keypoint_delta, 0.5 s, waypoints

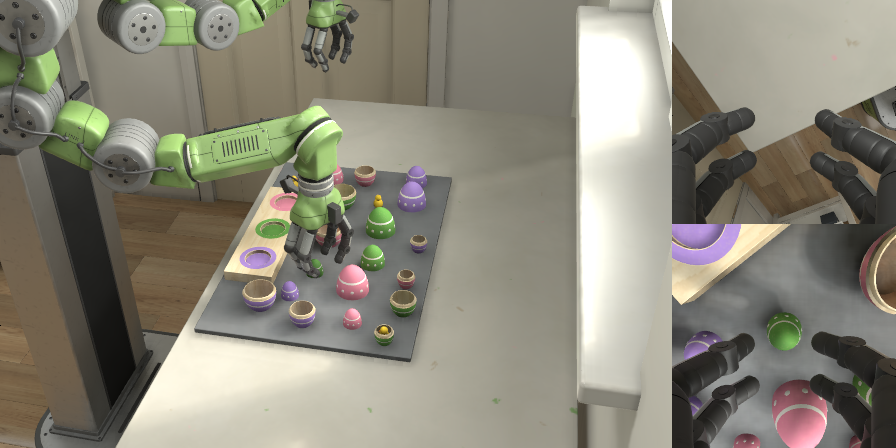R -59 896 1177, 0 100 0, 72 0 69, 41, tips 18 -29 147, 18 28 146, -18 28 146, -18 -28 146. L -44 790 1806, 1 100 0, -68 0 -74, 43, tips 18 30 147, 18 -29 146, -18 -29 146, -18 29 146. Base. Camera 946, -2 57 82, 100 3 0

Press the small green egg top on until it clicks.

R500523500501500500501500500t500500499i500500500m500500500r500500500 L500500500497500496503500503t500500500i500500500m500500500r500500500 B500500500
